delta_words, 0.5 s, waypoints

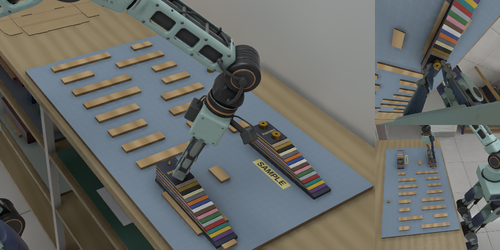R 34 801 924, -34 94 8, -23 0 -97, 20. Base. Camera 894, 3 60 80, 100 -5 0

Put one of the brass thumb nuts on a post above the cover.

R tipaway 0 open 15 B500500500
